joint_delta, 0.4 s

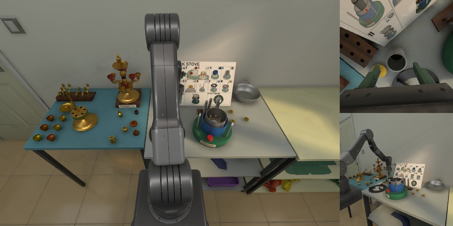R joints -4 57 74 0 50 40, 639 -26 898, 0 0 -100, -59 -81 0, 78. Torso joints 535. Base. Head 0 48. Camera -89 0 1575, 67 0 -75, 0 -100 0

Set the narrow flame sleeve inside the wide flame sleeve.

R501513500500487499500 B500500500
